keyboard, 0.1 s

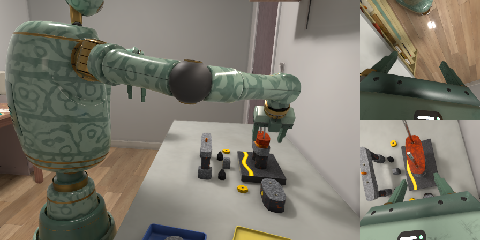R 291 268 786, 7 85 52, 99 0 -14, 69. L -218 239 1285, 0 100 0, -67 0 74, 110. Base. Camera 422, 1 26 96, 100 -2 0

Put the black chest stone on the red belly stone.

R> a1 f8 s14 k4
